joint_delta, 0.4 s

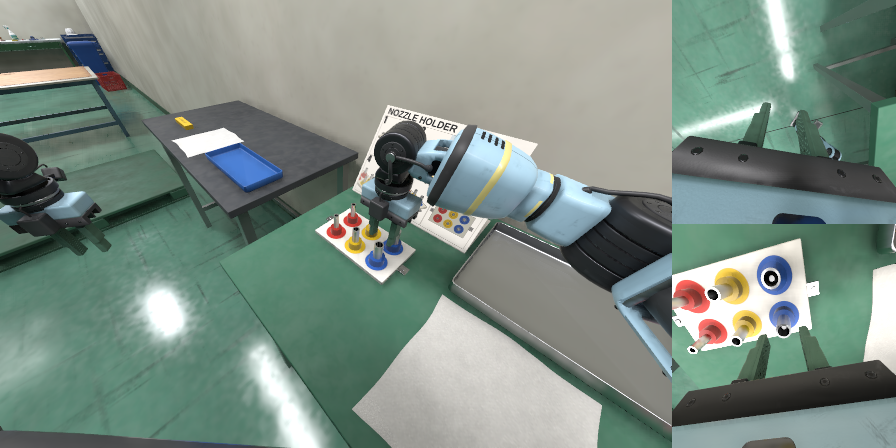R joints 111 20 -80 82 -95 97 -75, 553 -84 109, 0 1 -100, -69 -73 0, 39. L joints 103 74 -71 85 86 -98 25, 479 543 115, -1 0 -100, 27 -96 0, 35. Torso joints 424. Base. Head 3 43. Camera 187 4 478, 73 4 -68, 5 -100 0

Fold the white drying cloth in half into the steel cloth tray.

R506498504497505507499500 B500500500
